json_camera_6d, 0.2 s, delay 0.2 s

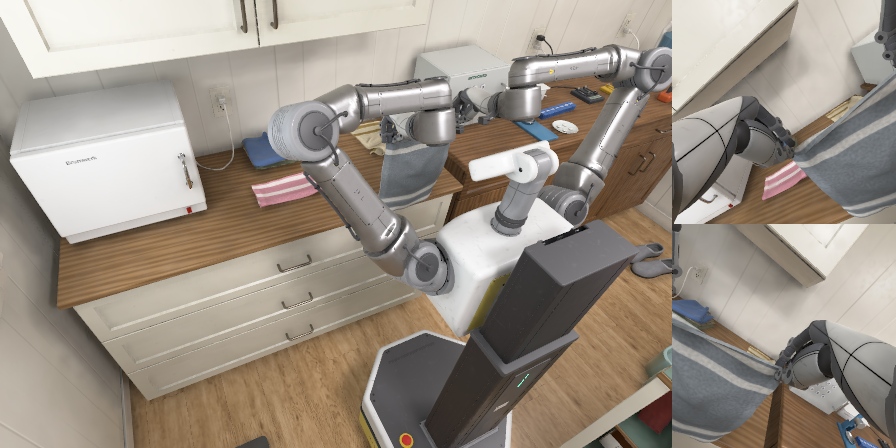R 350 -302 1154, -20 37 91, -37 -89 28, 0, tips 18 48 134, 25 65 134, 6 57 137, -11 55 132. L 158 -237 1092, -19 37 91, 37 89 -28, 0, tips 18 -45 134, 26 -59 136, 6 -49 134, -11 -51 131. Base. Camera 1375, 3 -71 -71
{"right": {"position": [0.350, -0.302, 1.154], "rotation": [-0.909, 0.278, -0.312, -0.368, -0.887, 0.280], "gripper": 0.000, "thumb": [0.018, 0.048, 0.134], "index": [0.025, 0.065, 0.134], "middle": [0.006, 0.057, 0.137], "ring": [-0.011, 0.055, 0.132]}, "left": {"position": [0.158, -0.237, 1.092], "rotation": [0.909, -0.280, 0.308, 0.368, 0.886, -0.281], "gripper": 0.000, "thumb": [0.018, -0.045, 0.134], "index": [0.026, -0.059, 0.136], "middle": [0.006, -0.049, 0.134], "ring": [-0.011, -0.051, 0.131]}, "base": [0.000, 0.000, 0.000]}

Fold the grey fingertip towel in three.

{"right": {"position": [0.349, -0.278, 1.182], "rotation": [-0.909, 0.279, -0.310, -0.392, -0.827, 0.403], "gripper": 0.000, "thumb": [0.019, 0.061, 0.129], "index": [0.023, 0.060, 0.133], "middle": [0.006, 0.049, 0.133], "ring": [-0.011, 0.055, 0.132]}, "left": {"position": [0.154, -0.210, 1.123], "rotation": [0.909, -0.279, 0.310, 0.391, 0.828, -0.402], "gripper": 0.000, "thumb": [0.019, -0.059, 0.129], "index": [0.023, -0.049, 0.132], "middle": [0.006, -0.047, 0.133], "ring": [-0.011, -0.051, 0.131]}, "base": [0.000, 0.000, 0.000]}
